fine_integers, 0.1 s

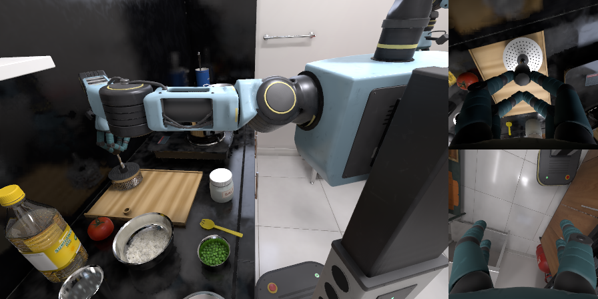R 330 -404 336, 0 0 -100, 0 100 0, 112, tips 19 -66 131, 19 66 131, -19 66 131, -19 -66 131. L 382 649 175, 1 1 -100, 83 -55 0, 20, tips 19 16 130, 19 -19 130, -19 -5 127, -19 4 126. Base. Camera -300 404 535, 83 -16 -54, -22 -97 -5
33017,-40390,33646,3,-31407,-45,11170,1858,-6584,13116,1857,6568,13122,-1857,6568,13122,-1857,-6568,13122,38247,64924,17460,-27633,-14827,-162,1950,1865,1635,12962,1857,-1935,13049,-1857,-543,12653,-1857,442,12643,0,0,0

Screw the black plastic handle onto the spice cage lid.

33106,-40248,33687,3,-31405,-15,11170,1858,-6583,13117,1857,6567,13123,-1857,6567,13123,-1857,-6567,13123,37923,65204,16872,-29026,-11921,-35,497,1859,-908,11701,1857,1839,10846,-1857,1876,10939,-1857,-2011,10960,-2,12,-2
